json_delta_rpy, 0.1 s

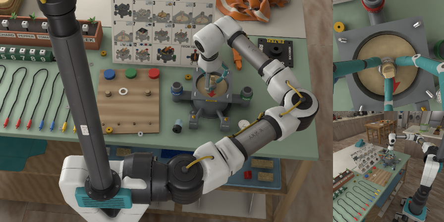R 579 -306 121, 19 -11 -98, -71 -70 -6, 30, tips 0 -21 199, 18 10 199, -20 12 200. Base. Camera -456 -204 1411, 57 4 -82, 4 -100 -2

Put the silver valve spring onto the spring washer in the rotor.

{"arm": {"position": {"x": -0.3, "y": 0.2, "z": 9.5}, "grip": 0.22, "thumb": {"thumb_x": 0.0, "thumb_y": -5.0, "thumb_z": 0.1}, "index": {"index_x": 3.2, "index_y": 2.2, "index_z": 0.0}, "middle": {"middle_x": -3.3, "middle_y": 1.4, "middle_z": 0.0}}}
